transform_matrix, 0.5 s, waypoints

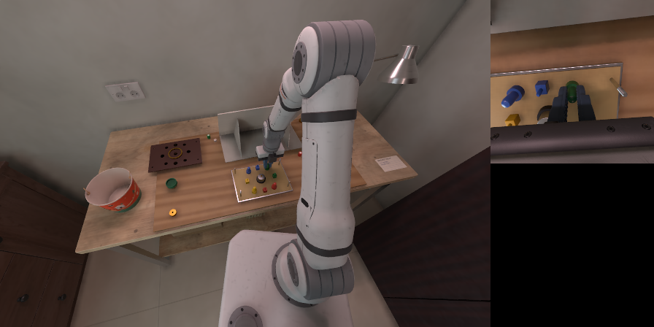R 483 93 870, 0 0 -100, 31 -95 0, 13. Base. Head 5 54. Camera -3 156 1543, 58 5 -81, 8 -100 0
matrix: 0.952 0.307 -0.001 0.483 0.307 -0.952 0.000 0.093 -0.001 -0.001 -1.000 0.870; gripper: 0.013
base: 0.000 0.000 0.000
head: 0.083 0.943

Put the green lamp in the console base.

matrix: 0.952 0.307 0.000 0.484 0.307 -0.952 0.000 0.093 0.000 -0.001 -1.000 0.868; gripper: 0.032
head: 0.082 0.943
